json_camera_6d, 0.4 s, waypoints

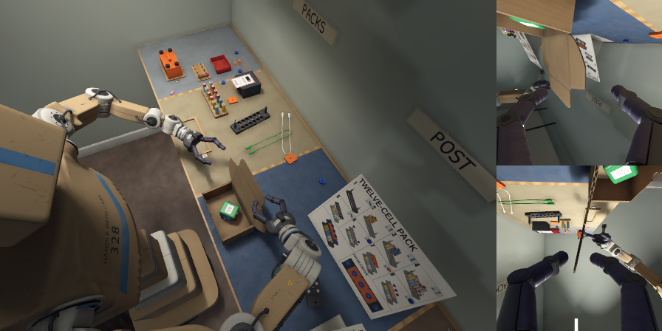R 49 119 828, -42 -49 76, -90 35 -27, 28, tips 0 -23 146, 0 22 147. L -135 -45 1017, 83 54 -13, 50 -62 61, 83, tips 0 50 146, 0 -50 147. Base. Camera 1869, 3 -50 -86
{"right": {"position": [0.049, 0.119, 0.828], "rotation": [0.132, 0.797, 0.589, -0.896, 0.350, -0.273], "gripper": 0.028, "thumb": [0.000, -0.023, 0.146], "index": [0.000, 0.022, 0.147]}, "left": {"position": [-0.135, -0.045, 1.017], "rotation": [-0.251, 0.573, 0.780, 0.497, -0.615, 0.612], "gripper": 0.083, "thumb": [0.000, 0.050, 0.146], "index": [0.000, -0.050, 0.147]}, "base": [0.000, 0.000, 0.000]}

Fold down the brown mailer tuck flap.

{"right": {"position": [0.048, 0.118, 0.830], "rotation": [0.134, 0.793, 0.595, -0.896, 0.353, -0.269], "gripper": 0.028, "thumb": [0.000, -0.023, 0.146], "index": [0.000, 0.022, 0.147]}, "left": {"position": [-0.135, -0.045, 1.017], "rotation": [-0.252, 0.573, 0.780, 0.497, -0.615, 0.612], "gripper": 0.083, "thumb": [0.000, 0.051, 0.146], "index": [0.000, -0.050, 0.147]}, "base": [0.000, 0.000, 0.000]}
